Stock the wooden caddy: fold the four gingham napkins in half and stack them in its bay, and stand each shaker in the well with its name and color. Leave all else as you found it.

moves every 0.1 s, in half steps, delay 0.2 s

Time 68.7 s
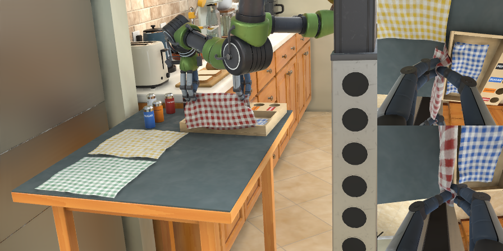C517 R533599629499600497542503591000t500513637i512520645m488521645e627543652 L495599652498600496542504591000t500501644i512492647m488492645e532552565

R519504544 L519504546
R519504546 L520504548497500503500
R519504546502500499500 L518502549497500503500
R519504546 L519504546496500502500
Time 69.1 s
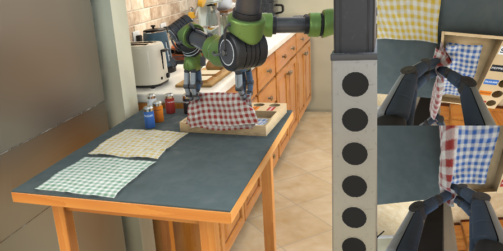C517 R535600636498600496542505591000t500513637i512520645m488521645e629542645 L497600659497600493542508590000t500501644i512492647m488492645e530551570

R519506544506502498500 L519504544
R517510541507502497500 L518508542
R515516537508502494500 L516514539500502500500
R515522535508500494500 L516520539
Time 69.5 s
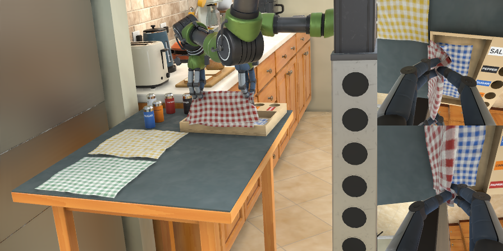C517 R538601645498600497543504590000t500513637i512520645m488521645e628541633 L501601668496599491542510590000t500501644i512492647m488492645e529548579

R515526535509500496500 L515524535
R516528532511500495500 L515526535
R515530531511500495500 L516528532
R515532531511500495500 L515530531
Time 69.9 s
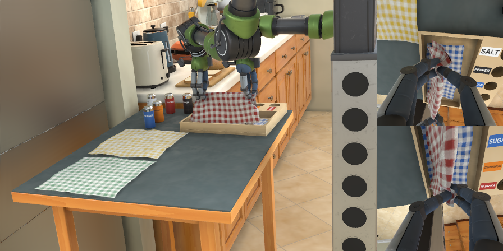C517 R541605651501600502543498590000t500513637i512520645m488521645e625541628 L503605675496599490543510590000t500501644i512492647m488492645e528546584

R514532529509500496500 L512530530
R513532527509502496500 L512532528
R510532524 L510530524
R508530520506500498500 L510530520
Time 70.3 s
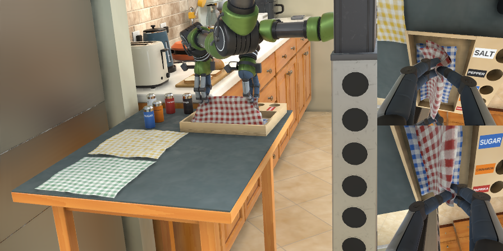C517 R543610657503600507543492590000t500513637i512520645m488521645e623542626 L505610680496599490543510590000t500501644i512492647m488492645e528543589

R509528516506500498500 L510526518
R508526514 L508524514
R507524512504500498500 L507520512
R506520510504500498500 L506518510
